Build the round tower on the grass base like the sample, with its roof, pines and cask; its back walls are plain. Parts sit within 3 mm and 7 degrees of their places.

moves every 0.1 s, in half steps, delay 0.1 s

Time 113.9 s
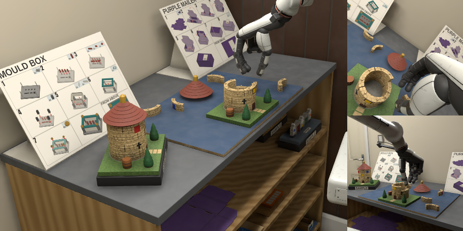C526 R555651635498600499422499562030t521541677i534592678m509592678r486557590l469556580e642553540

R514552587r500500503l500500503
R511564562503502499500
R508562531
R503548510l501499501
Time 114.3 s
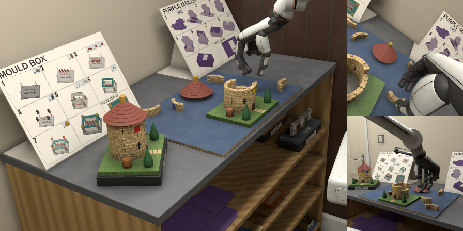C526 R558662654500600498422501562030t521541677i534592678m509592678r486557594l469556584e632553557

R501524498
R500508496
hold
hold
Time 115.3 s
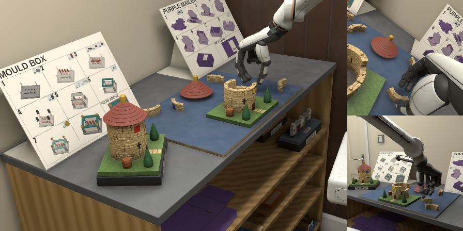C526 R558668656500600500422500563030t521541677i534592678m509592678r486557594l470555585e630553560

R501498498
hold
R501506498t500505500i500494500m500495500
R501520498
R501528498t500505500i500494500m500495500
R501526498t500505500i500494500m500495500
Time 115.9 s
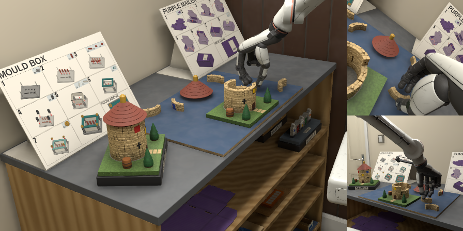C526 R558671655500600500422500563021t521545677i534587678m509587678r486557594l470555585e629553560

R502518501500500500500t500504500i500494500m500495500
R502508501t500504500i500493500m500495500
R500502500t501500500i500493500m500495500
Rt501505499i499498499m500499499r500500499l500500499
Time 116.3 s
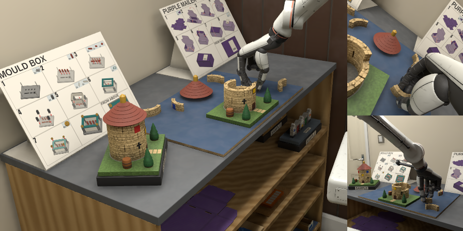C526 R558675655500600499422501563012t521548677i534581679m509583678r486557594l470555585e628554563

Rt501510497i499497498m499497498r500500496l500501497
Rt501515495i499496497m499496497l501501496
Rt501513496r500500496l501501496
Ri499493498m500494498r500500496l501501496
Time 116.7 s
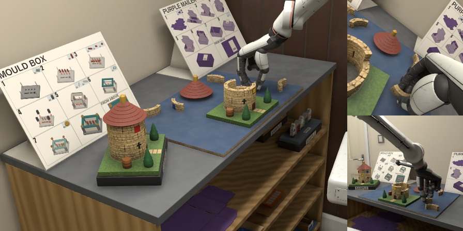C526 R558675655500600499422501563010t521550676i534581678m509582678r486557590l470556581e628554563

R500488496500496500500r500500496
R499468491500488500500r500501496l501501497
R497454486500474500500r500501496l500501497
R493454478500460500500
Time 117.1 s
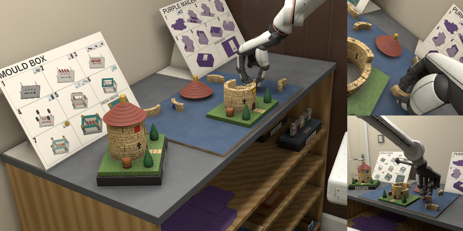C526 R558670654500600500418500557010t521550676i534580678m509582678r486557586l470557577e629554561

R492460471500452500500r500501496l500501497
R490464469498446499500
R490470469497444501500
R490474469497444501500r499502498l500501498
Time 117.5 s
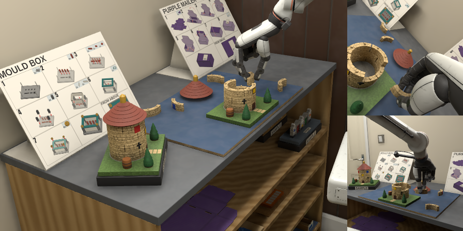C526 R556662648501600501403501524010t521550676i534580678m509582678r486558582l469559574e630553560

R489474466497444501500
R489476466496444499500
R489476468496444499500r500502499
R489476468496444499500
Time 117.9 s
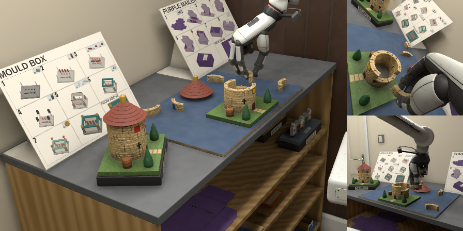C526 R554657641501600501402501482010t521550676i534580678m509582678r485560580l469560572e628554565

R489476466496444499500
R489476466496442500500
R490478469497444501500
R490484470496450499500
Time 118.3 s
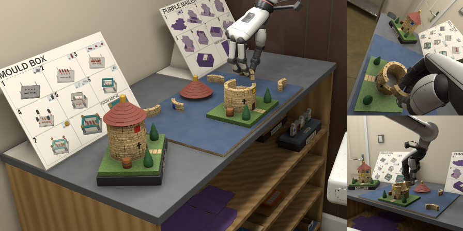C526 R551651634500600501418500443010t521550676i534580678m509582678r486561579l469560572e624556570

R491492473497458497500
R494504481496468499500
R498508489498480499500
hold
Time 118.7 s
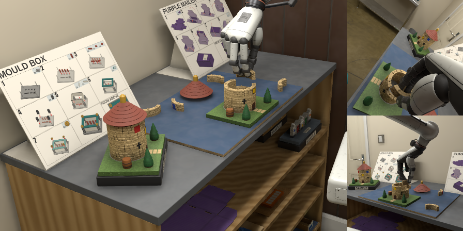C526 R550651629500600500437500422010t521550676i534580678m509582678r486561579l469560572e620557574

hold
R501498498498500499500
hold
hold
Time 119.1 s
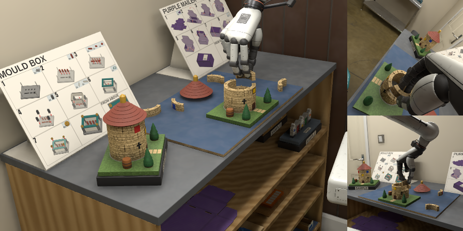C526 R549651629501600499439500421010t521550676i534580678m509582678r486561579l469560572e619558575

R506498500495504507500
R508500501491508514500
R506512500492506510500t502512497m499493497
R501524498
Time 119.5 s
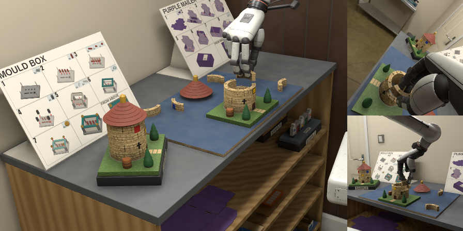C526 R550651629495600495436493423010t521550676i534580678m509582678r486561579l469560572e620558576

R498528495
R498524495
R500518496
R500512496
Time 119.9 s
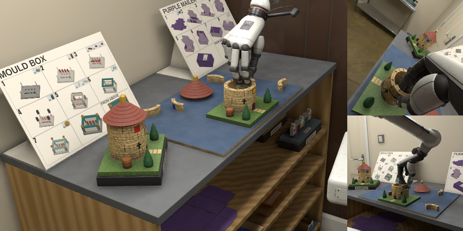C526 R549657628495600495436493423010t521550677i534580678m509582678r486561579l469560572e619559578

R501506498
R500504500
R502502501
hold
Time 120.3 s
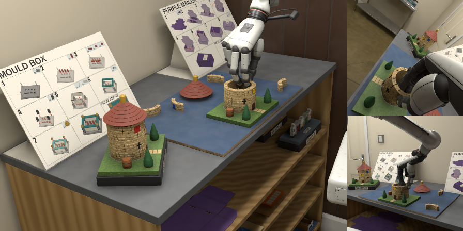C526 R549659628495600495436492423010t521550677i534580678m509582678r486561579l469560572e619559578

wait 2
R501502498t501506498i499497499m500497498
R501504498t499500500i500499500m500499500
Rt500499500i500501500m500501500
Rt500498500i500502500m500502500
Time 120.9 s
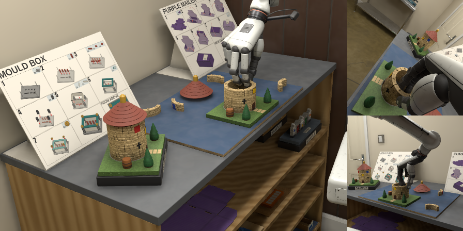C526 R549659628495600495436492423012t521549677i534581679m509583678r486561579l469560572e619559578

R502500501t500498500i500503500m500502500
R502492501t500498500i500503500m500503500
R502472501t500492500i500510500m500508500r500497504l501498505
R497454507t500494500r500496505l500498505
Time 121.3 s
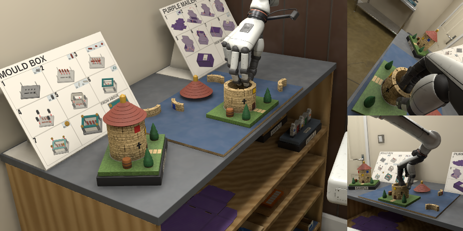C526 R549658628495600495436492423017t521546677i534584678m509586678r486561580l469559572e619559578

R485454539r500497509l501497508
R474470574501502496500r500499507l500499505
R467498594501504496500r500499505l500500504
R464518602503506497500r500500503l501500502
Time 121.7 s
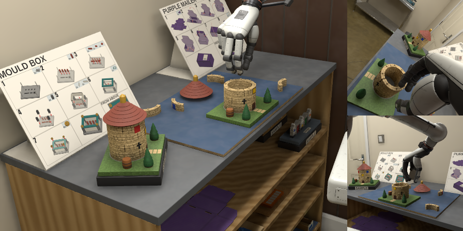C526 R545650639496600495436494424030t521541677i534592678m509592678r486557589l469556580e616561583

R463532604503506497500r500500503l501500502
R463538604505504498500r500500503l501500502
R464542600505504498500l500500502
R466542596505504498500l500499502
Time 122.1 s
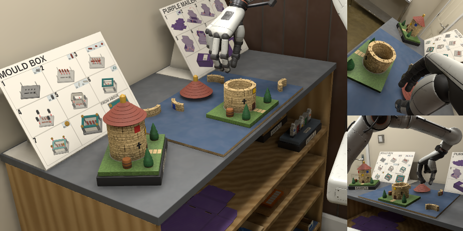C526 R537657662499600496433496426030t521541677i534592678m509592678r486557593l470556583e607574601

R471540587505504498500r500500501
R475538572506504500500
R483532549l501500500
R489528530504502500500
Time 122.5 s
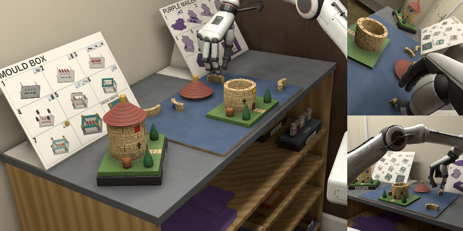C526 R531665679501600498431499428030t521541677i534592678m509592678r486557594l469555585e599594616

R495516513
hold
hold
hold
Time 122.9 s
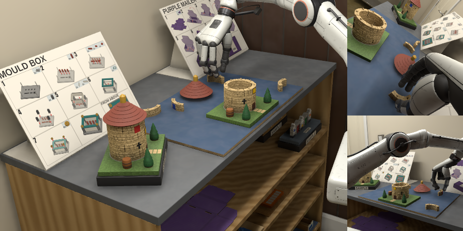C526 R530669682501600499430500428030t521541677i534592678m509592678r486557594l470556584e598600619

R501512498t501503500i500496500m500497500
R503526499t501505500i500493500m500495500
R503528499t500505500m500495500
R501518498501500503500t500505500i500493500m500495500
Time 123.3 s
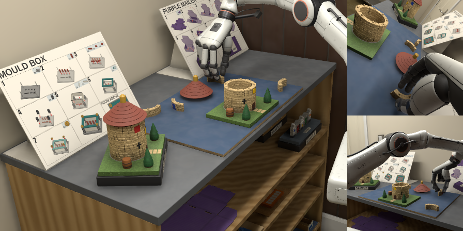C526 R530672682501600499430500428023t521544677i534587679m509589678r486557594l470556584e598600619

R501510496t500504500i500493500m500495500
R501504496t500504500i500493500m500495500
Rt500504500i500493499m500495500
Rt500501500i500497499m500499500
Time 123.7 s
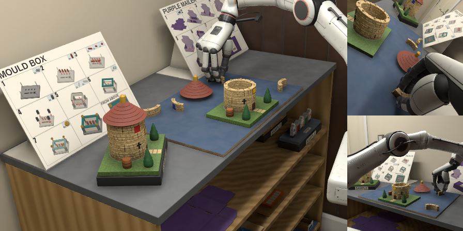C526 R530675682500600500430500428012t521548677i534580679m509583678r486557594l470556584e598600619

Rt501506498i499496498m500498498r500500499l500500499
Rt501511497i498495498m500496498r500500496l500500496
Rt501514496i498493498m499494498l501500496
R503494499m499494498r500500496l501501496
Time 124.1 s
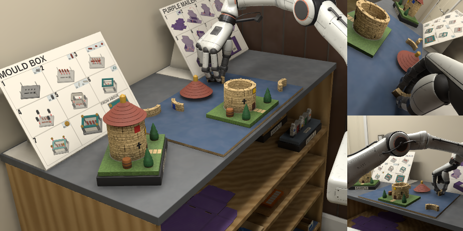C526 R530675682500600500430500428011t521549677i534579678m509582678r486557591l470556582e598600619

R501472498i499492497r500500496l501501496
R502448494500506500500t502513496r500500496
R504436478500518500500r500501496l500501497
R507438464500532500500i498493498r500501496l500501497
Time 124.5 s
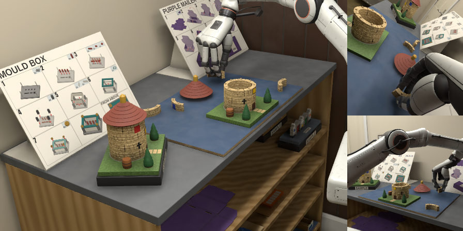C526 R530668682500600500428500431010t521549677i534578678m509582678r486557586l470557578e599598618

R507448453500542500500
R509460448500550500500r499501496l500501497
R510472446500552500500
R510478444501552503500
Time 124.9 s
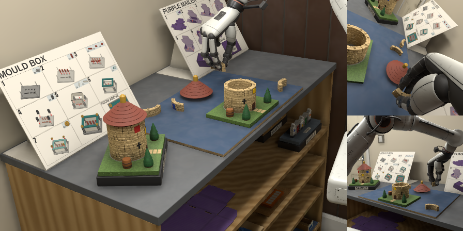C526 R532658672501600499409500458010t521549677i534579679m509582678r486558582l469558574e606577604

R511482442501552503500r500502498l500501499
R509482442502554501500
R508482445502552501500
R510484446500552500500r499502499
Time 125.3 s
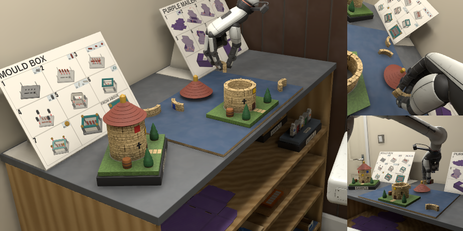C526 R534655660500600500400500497010t521549676i534579679m509582678r486560580l469559573e616562584

R511486449500548500500
R509486454502542501500
R507486460502538501500
R505488463500534500500
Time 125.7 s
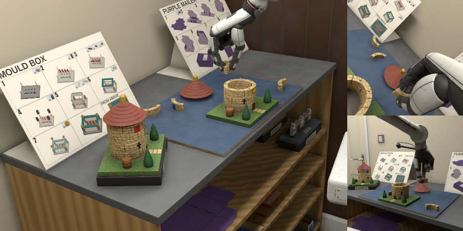C526 R535652649499600500405499532010t521549676i534579679m509582678r485561579l469560572e624555565

R505490465500532500500
R506492468501530498500
R505492470500526500500
R504492472498526499500
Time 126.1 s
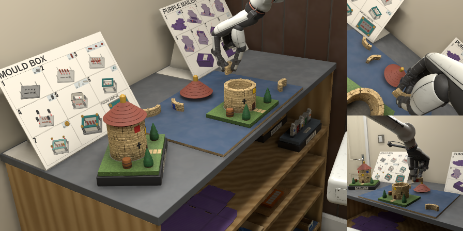C526 R537651642500600500416499554010t521549676i534579679m509582678r485561579l469560572e631553555

R506492472498526499500
R505492474501524498500
R504492474501524498500
R503492475500524500500
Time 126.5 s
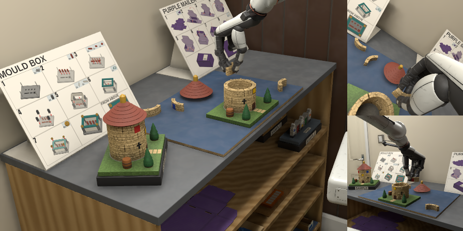C526 R538649637500600500428499569010t521549676i534579679m509582678r485561579l469560572e635553550

R504494474498524499500
R504494472498526499500
R505492470500530500500
R506492466498532499500
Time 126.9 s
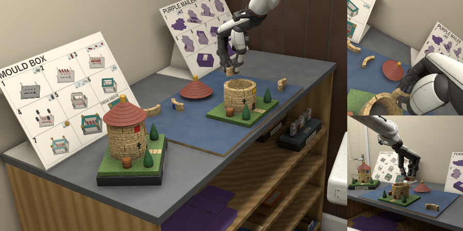C526 R538648631499600500442499582010t521549676i534579679m509582678r485561579l469560572e640553546

R506490462499536497500
R507488458499542497500
R508490452499548497500
R507492447498552499500
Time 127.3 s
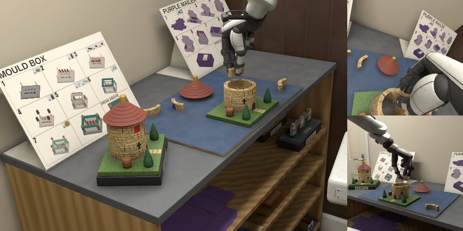C526 R540645622499600501469499595010t521549676i534579679m509582678r485561579l469560572e643553545

R507498447498552499500
R508506452499548497500
R506520462497536497500
R503528475497522497500
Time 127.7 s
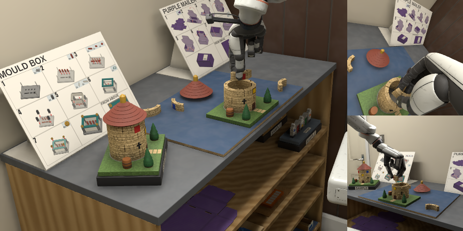C526 R541645612499600502506498600010t521549676i534579679m509582678r485561579l469560572e641553548

R504524489497510497500
hold
hold
hold
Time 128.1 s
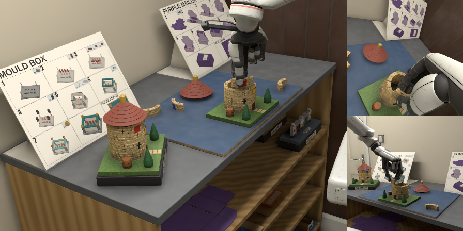C526 R542649609500600501513499599010t521549676i534579679m509582678r485561579l469560572e637553549

R502506501
R502512501502500501500
R502514501
R502510501
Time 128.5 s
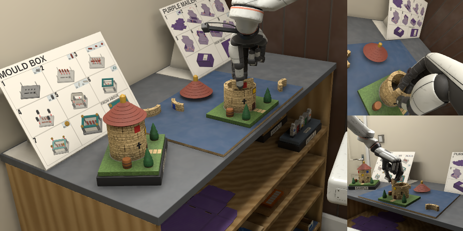C526 R542651610500600502512498599010t521549676i534579679m509582678r485561579l469560572e637553549

R502508501
R502506501
hold
hold
Rt501506499i499496499m500497499
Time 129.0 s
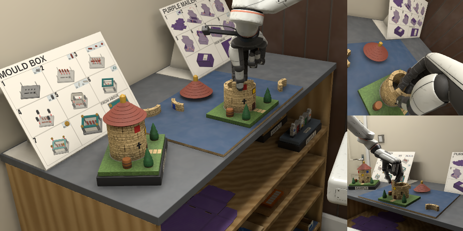C526 R542652610500600502513498599011t521549677i534579679m509582678r485561579l469560572e636553550

R500504500t500501500i500499500m500499500
Rt500499500i500501500m500501500
Rt500499500i500502500m500502500
R502500501t500498500i500503500m500503500
R500494500t500498500i500503500m500503500
R484482503500496500500t500492500i500512500m500508500r500498505l501497503
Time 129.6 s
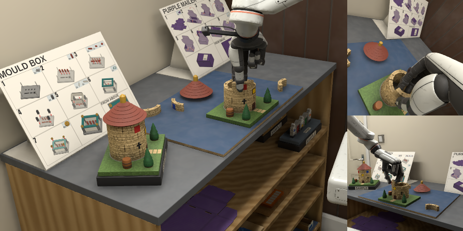C526 R542653610500600502513498599015t521546677i534582679m509584678r485561579l469560572e636553550

R462474505500490500500t501494500l500498504
R428486509500480500500t501496500i500508499r501496506l501497508
R401506514500470500500i500502499m500502500r500499508l501500505
R387522515498466499500r500499506l501500503
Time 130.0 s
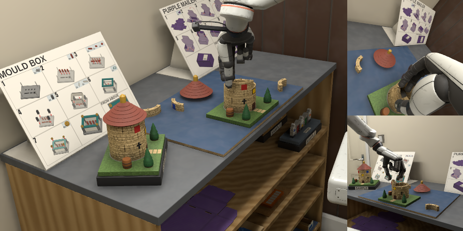C526 R530649611500600502501498600030t521540677i534592678m509592678r486557586l469556579e631553551

R383526516499466502500r500500506l501500502
R385528516499466504500r500500503l500500502
R385530516499466504500r500500503l500500502
R387532517500466504500l500500502
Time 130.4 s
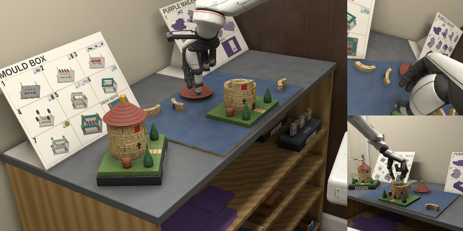C526 R505656614502600500476500597031t521540677i534592678m509592678r486557593l469556582e613556556

R385532516500466504500
R394532515500468504500
R401534514500470504500l501499501
R428532509500478506500
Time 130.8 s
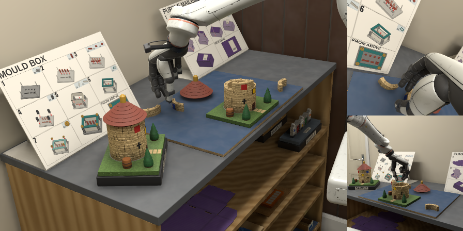C526 R481663618503600500453501588031t521540677i534592678m509592678r486557594l469556583e595563562

R455526506500488506500
R481514504500494504500
hold
hold
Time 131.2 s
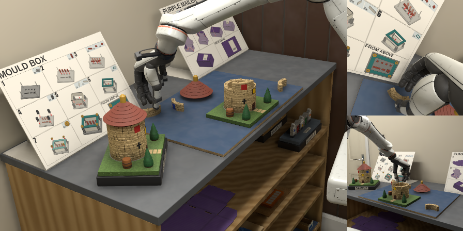C526 R471669619502600500445501583031t521540677i534592678m509592678r486557594l470555584e586569565

hold
hold
hold
R504498501
hold
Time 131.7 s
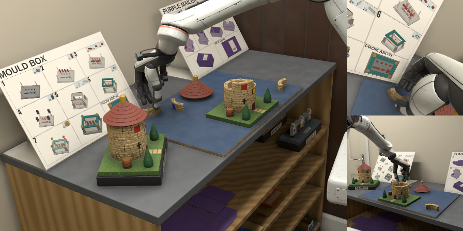C526 R472668619501600500445500583031t521540677i534592678m509592678r486557594l470555584e587568565

hold
R502498501
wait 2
R502512501500502500500t500506500i500496500m500495500
R504526501
R504530500t500506500i500495500m500495500
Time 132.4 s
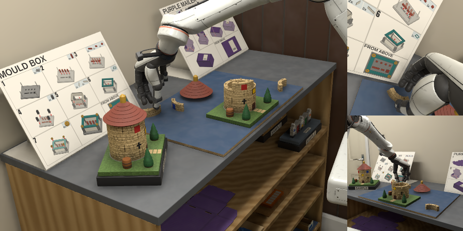C526 R472669619500600500445500584029t522541677i534592678m509591678r486557594l470555584e587569565

R502520501t500505500i500495500m500495500
R502510501t500505500i500495500m500495500
R502506501t500505500i500495500m500495500
Rt500501500i500495500m500495500
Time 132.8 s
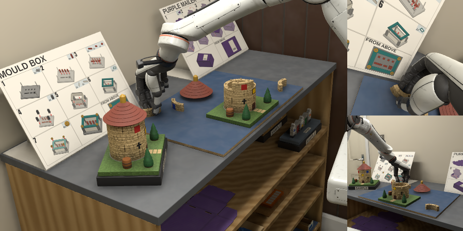C526 R472674619501600500446500584015t522549677i534585678m509584678r486557594l470555584e585570566

Rt500502499i500499500m500499499
Rt500507497i499498499m500498498r500500499l500500499
Rt501513496i499497498m500496497r500500496l501500496
Rt501514496i499495498m500494498
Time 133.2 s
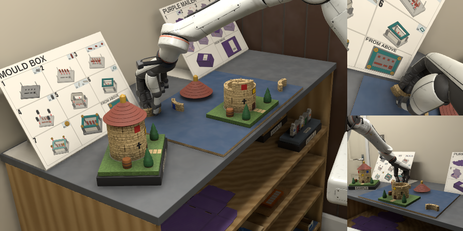C526 R472675619501600500446500584012t522549677i534583678m509583678r486557594l470555584e585570566

R504494500500502500500r500500496l501501496
R511476500500508500500r500500496l501501496
R522458500500518500500m499493497r500500496
R537448499499534502500r500501496l500501497
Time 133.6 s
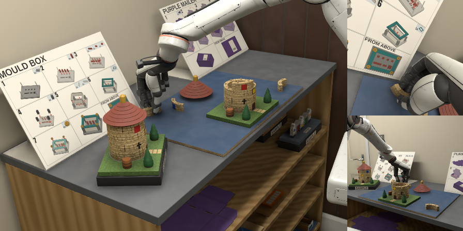C526 R473673619501600500448500585010t522551676i534583678m509583678r486557589l470556579e586569565

R549452499500548500500r500501496l500501497
R556462498501554498500
R556468498501554498500r499501496l500501497
R558470499499556497500
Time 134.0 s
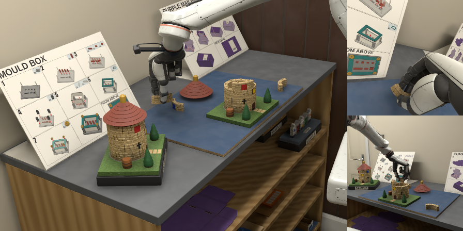C526 R482663619499600500478500597010t522551676i534583678m509583678r486557584l470558575e590566562

R560470499499556497500
R558474499499556497500r500502498l500501499
R558474499499556497500
R558474499500556496500
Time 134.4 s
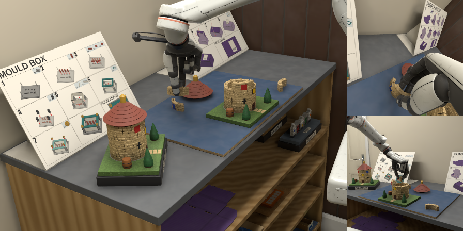C526 R494657619498600500519500598010t522551676i534583678m509583678r486558581l469559573e591565561

R558474500500556496500r499502499
R559474501499556497500
R559474501499556497500
R560474499499556497500
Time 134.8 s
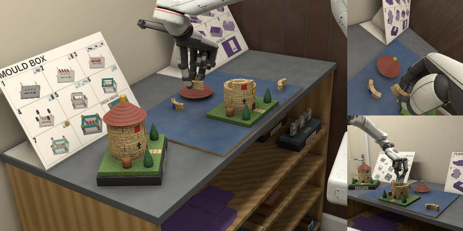C526 R507652619499600501558500582010t522551676i534583678m509583678r485561580l469559572e591565562

R558474499499556497500
R558474500497556497500
R558476500497556497500
R558482500499554497500
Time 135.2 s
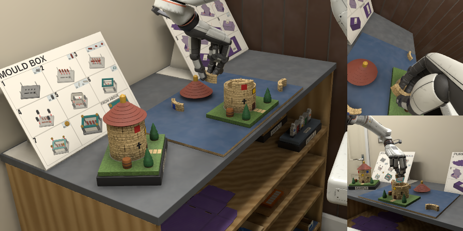C526 R519646618499600501586501551010t522551676i534583678m509583678r485561579l469559572e591566564

R554486499499550497500
R541496498499538497500
R527506502499524497500
R515506499499512497500
